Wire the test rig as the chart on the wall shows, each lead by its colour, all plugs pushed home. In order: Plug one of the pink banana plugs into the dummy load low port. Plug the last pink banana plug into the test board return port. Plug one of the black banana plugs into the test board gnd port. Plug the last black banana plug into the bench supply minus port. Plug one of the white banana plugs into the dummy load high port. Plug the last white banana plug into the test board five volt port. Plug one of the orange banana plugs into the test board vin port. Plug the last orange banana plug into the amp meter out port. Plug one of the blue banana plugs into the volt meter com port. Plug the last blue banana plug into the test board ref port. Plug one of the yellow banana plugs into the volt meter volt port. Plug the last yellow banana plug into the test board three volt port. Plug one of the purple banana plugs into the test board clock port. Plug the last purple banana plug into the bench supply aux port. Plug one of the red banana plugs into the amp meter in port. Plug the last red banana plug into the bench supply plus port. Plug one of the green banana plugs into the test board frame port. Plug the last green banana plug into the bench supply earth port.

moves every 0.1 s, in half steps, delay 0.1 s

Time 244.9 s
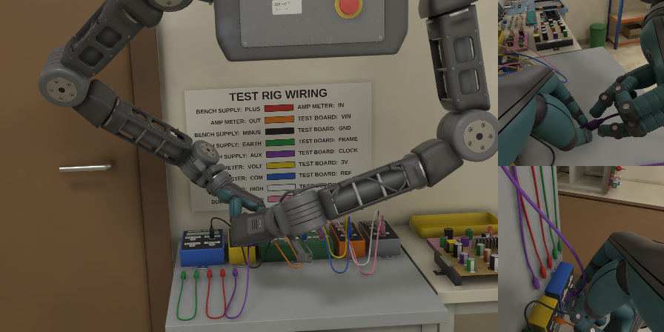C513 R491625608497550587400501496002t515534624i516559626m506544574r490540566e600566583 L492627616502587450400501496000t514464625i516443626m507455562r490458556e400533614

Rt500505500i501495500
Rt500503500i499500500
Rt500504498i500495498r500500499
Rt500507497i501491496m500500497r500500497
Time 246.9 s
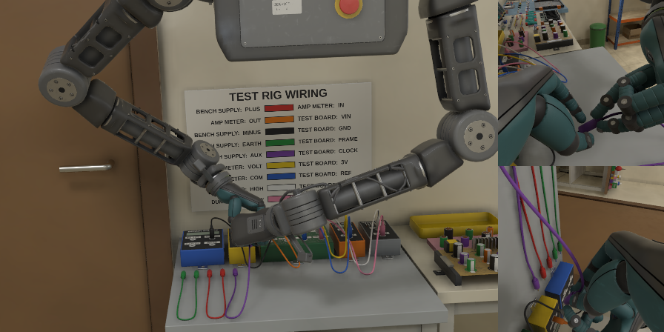C513 R491625607497551586400500496000t515537624i516554625m507545564r489543556e601566582 L492627616502587450400501496007t515469624i515437626m507457570r490460564e400533614

R510472461480500499500e523492489 L487470511520500501500r500500501
R514472471482500499500e528492489 L476456523531500502500m500499502
R522474479481500501500 L464470536537498501500m500500501
R528476487482500499500 L460498543539498502500
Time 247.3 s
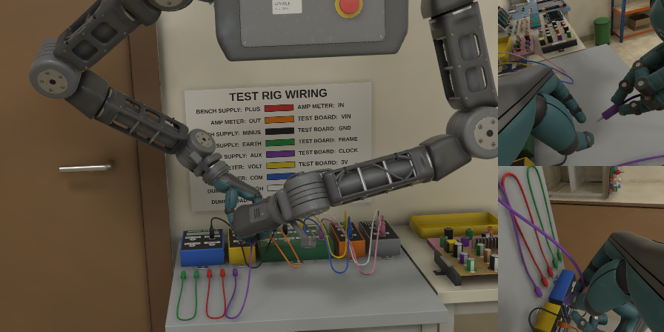C513 R493619600497563578400500496000t515537624i516554625m507545564r489543556e606564580 L488620620501594465400500496006t515468624i515437626m506456574r490460566e393525611

R534478494482500499500 L468532537541500502500
R533480498484500500500 L478554527538500504500
R531484502487500501500 L492554514531500502500
R522488502490500499500 L499540506522500502500
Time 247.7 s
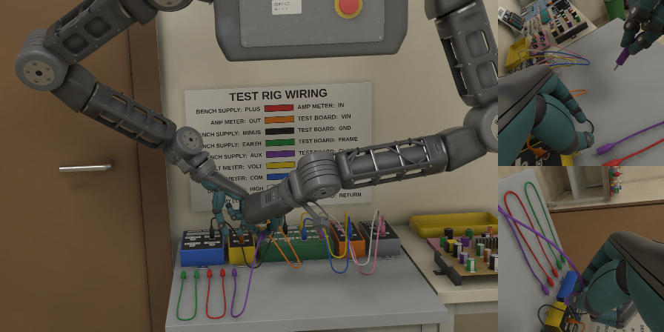C513 R500615598496572569400499496000t515537624i516554625m507545564r489543556e615561580 L482628628500600492400500495006t515468624i515437626m506457574r490460566e392525607

R510494501 L500522502512500501500
hold
R500500500
hold
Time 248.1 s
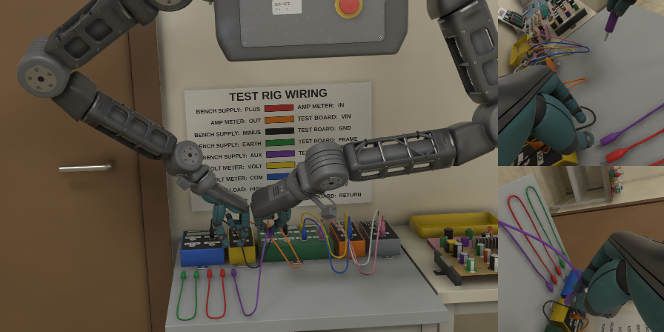C513 R502614598497574567400500495000t515537624i516554625m507545564r489543556e616561581 L482632629500600500400500495006t515468624i515437626m506457574r490460566e393527606

hold
hold
hold
L503520472
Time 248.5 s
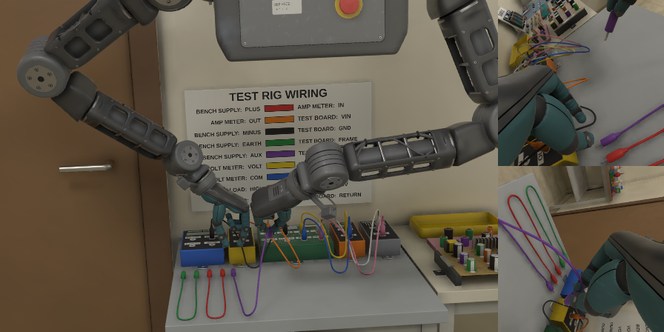C513 R502614599497574567400500496000t515537624i516554625m507545564r489543556e616561581 L482632629500600500400500495006t515468624i515437626m506457574r490460566e393527606

L507542448
L508558454500502500500
L504560485
L501550504
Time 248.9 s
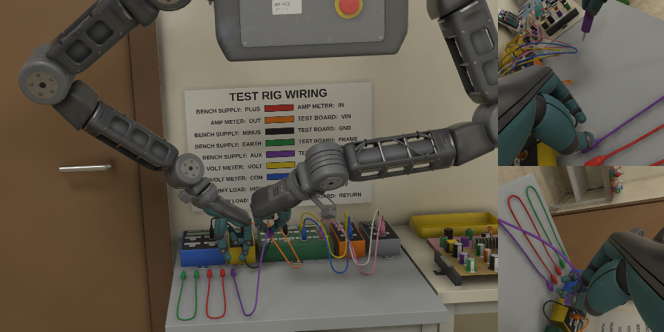C513 R502614598497574567400500496000t515537624i516554625m507545564r489543556e616561581 L483641621500600500400500496006t515468624i515437626m506457574r490460566e396533604

L498534508
L498518516
L499508527
L500502533e509494531
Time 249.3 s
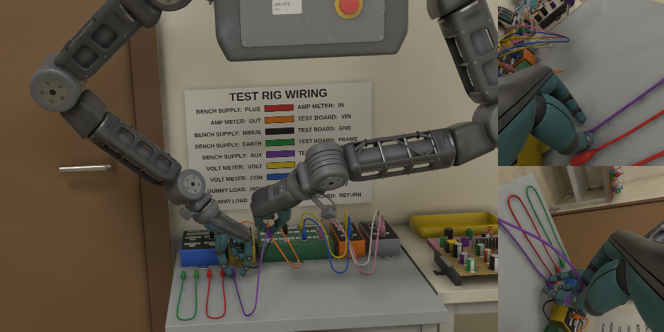C513 R502614598497574567400500496000t515537624i516554625m507545564r489543556e616561581 L483647624500600500400500496006t515468624i515437626m506457574r490460566e399535608

L499502527e507492529
L498504516e506496518
L499508504e504502507
Le503502503
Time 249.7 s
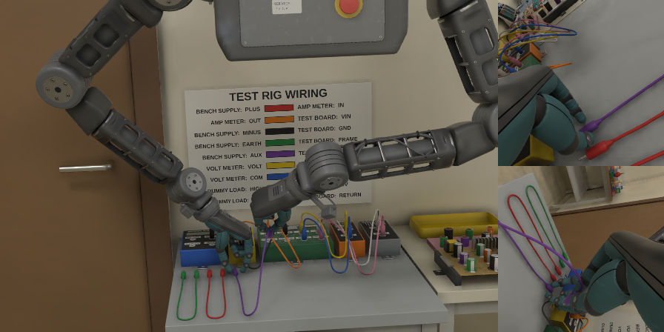C513 R502614599497574567400500496000t515537624i516554625m507545564r489543556e616561581 L483648629500600500400500496006t515468624i515438626m506457574r490460566e400534613

L498506500
Li500499500
hold
Lt500495500i501505500
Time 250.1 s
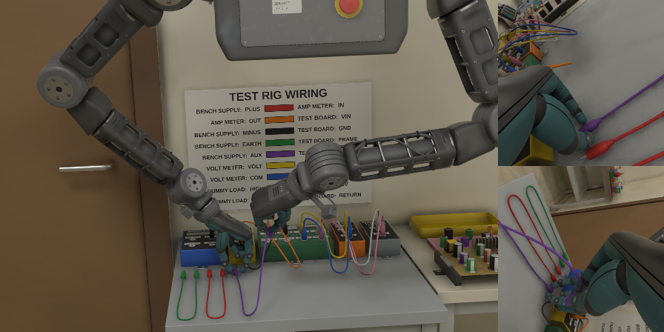C513 R502614599497574567400500496000t515537624i516554625m507545564r489543556e616560581 L483648629500600500400500496006t515468624i515439625m506457574r490460566e400534613

hold
Lt500495500
Li501507500
Lt500496498i500506498
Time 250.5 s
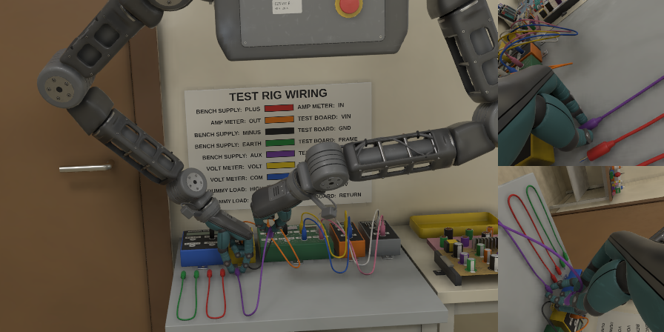C513 R502614599497574567400500496000t515537624i516554625m507545564r489543556e616560581 L484648629500600500400500496001t515465625i516441626m506457574r490460566e400534613

Lt500490497i501511496m500500497r500500498
R500500502 L495506497t501487496i502514495r500500497
R503498513494502500500 L494502490m500500497r500500497
R507496531487502501500 L496498483m500500497r500500497
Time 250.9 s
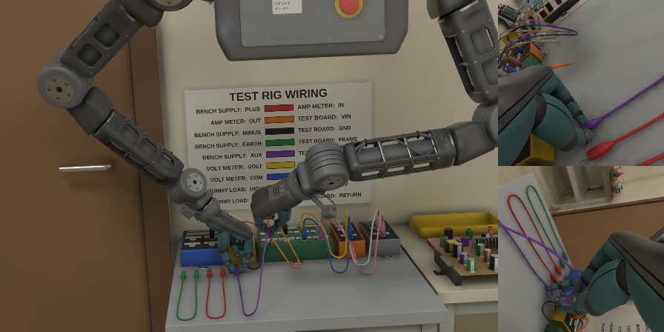C513 R502614599497575567400500496000t515537624i516554625m507545564r489543556e616560581 L484648629500600500400500496000t515463624i516442626m506456572r490460563e400534612

R513494553482502499500 L499488473m500500497r500500497
R519492571475504500500 L501476471t501491498i502510497m500500497r500500497
R523490587469504500500e526488577 L500462475490500499500
R525490597465504501500e526482593 L501452482480500499500m500500497r500499498
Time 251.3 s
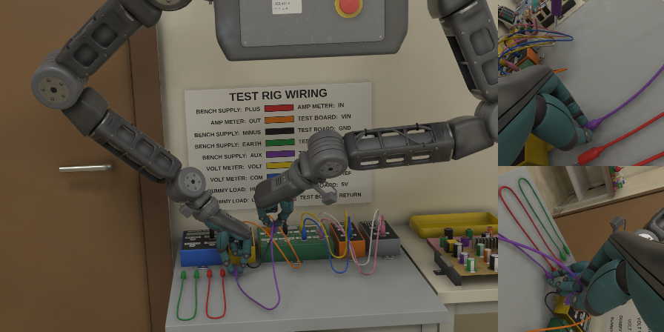C513 R505613610498584554400499498000t515537624i516554625m507545564r489543556e620559592 L483644623500600499400500496000t515464625i516443626m506456568r490460560e397532608

R527490604463504501500e524476599 L502446490476500498500
R526490600461506500500 L501446488471500499500
R526490598461506500500 L501446488469500498500
R526492600461506500500 L501444494471500499500
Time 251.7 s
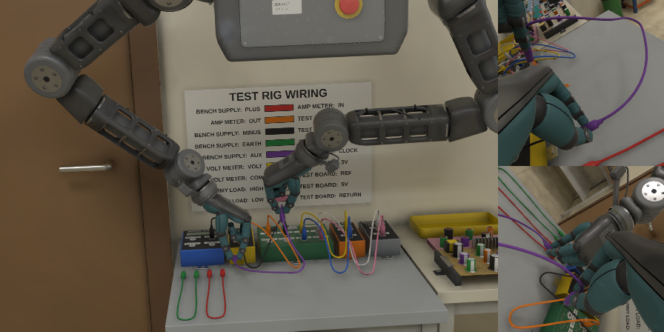C513 R511612630500595530400499502000t515537624i516554625m507545564r489543556e625553612 L483633620501598481400500496000t515464625i516443626m506456566r490459558e394526612

R524504599461504500500 L500446494471500499500
R523522588463504501500 L498448491471500499500
R512544565473504501500 L492452492473500499500
R501560535483504502500 L488460491476500498500
